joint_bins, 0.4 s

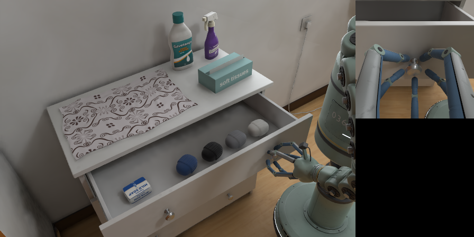R joints 0 36 -25 21 -45 23 -23, 271 -136 47, -1 -90 -43, -59 36 -73, 45, tips 0 -28 189, 26 -8 190, 18 24 191, -17 23 191, -28 -9 191. Torso joints 218. Camera 901 374 923, -33 -68 -65, -86 50 -9

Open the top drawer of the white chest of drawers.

121 125 122 128 148 128 120 17 128 142 125 116 132 124 121 119 124 134 119 125 139 131 125 128
